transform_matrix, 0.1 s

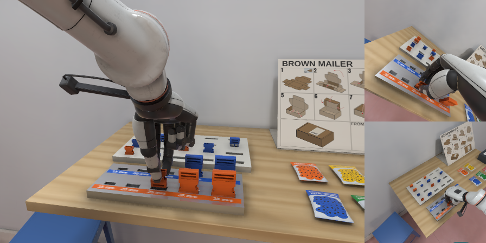R 481 -234 64, 5 -1 -100, 99 -13 5, 7, tips 21 51 177, 34 78 179, 9 80 178, -15 60 80, -31 59 73. Base. Camera 3 -318 318, 95 7 -30, 7 -100 -1
matrix: 0.133 0.990 0.052 0.481 0.991 -0.133 -0.008 -0.234 -0.001 0.052 -0.999 0.064; gripper: 0.007; thumb: 0.021 0.051 0.177; index: 0.034 0.078 0.179; middle: 0.009 0.080 0.178; ring: -0.015 0.060 0.080; little: -0.031 0.059 0.073
base: 0.000 0.000 0.000

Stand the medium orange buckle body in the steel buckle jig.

matrix: 0.133 0.990 0.052 0.480 0.991 -0.133 -0.008 -0.234 -0.001 0.053 -0.999 0.062; gripper: 0.000; thumb: 0.022 0.065 0.173; index: 0.032 0.071 0.176; middle: 0.008 0.074 0.176; ring: -0.015 0.061 0.079; little: -0.030 0.059 0.073
